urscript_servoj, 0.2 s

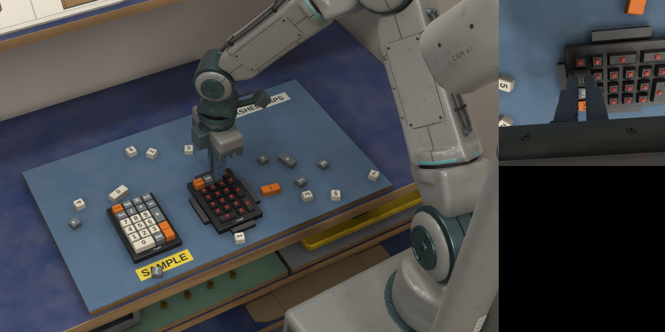R joints 12 39 38 112 -36 41 -40, 511 144 62, 1 0 -100, -100 3 -1, 8. Torso joints 517. Camera -366 642 1104, 58 -38 -72, -52 -85 3
servoj([0.2048, 0.6740, 0.6623, 1.9494, -0.6209, 0.7224, -0.7047])
rq_move(237)
set_torso([0.517])

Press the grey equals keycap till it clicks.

rq_move(254)
